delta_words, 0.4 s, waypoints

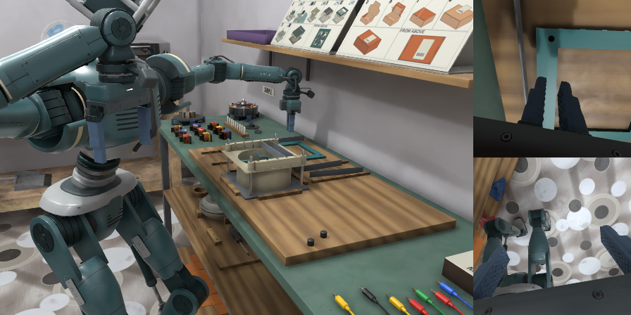R -206 233 734, 0 100 0, -45 0 -89, 110. L 216 436 1621, 0 100 1, 14 1 -99, 16. Base. Camera 1333, 0 33 95, 100 -1 0

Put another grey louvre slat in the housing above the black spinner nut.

R right 0 L right 31 down 17 away 67 tipaway 1 ccw 13 B500500500
